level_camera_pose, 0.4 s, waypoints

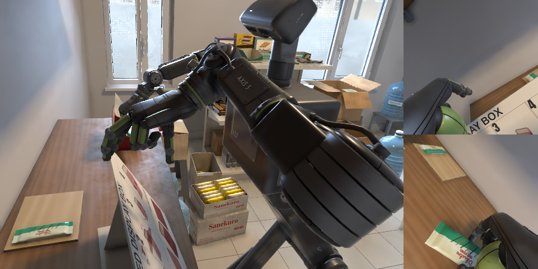R -249 481 1055, 0 100 0, -81 0 -59, 26, tips 15 19 124, 15 74 125, 6 45 63, -10 43 56, -22 42 51. L -96 265 470, -23 97 -9, 90 25 34, 96, tips 16 12 123, 23 -101 126, 6 -106 126, -10 -40 66, -21 -39 59. Base. Camera 597, 3 42 91, 100 -7 0
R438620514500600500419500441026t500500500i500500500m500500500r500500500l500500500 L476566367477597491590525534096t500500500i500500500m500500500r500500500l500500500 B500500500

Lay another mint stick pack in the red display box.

R431622546501600500403501476011t501511498i501489498l501499501 Lt500499501i500496498
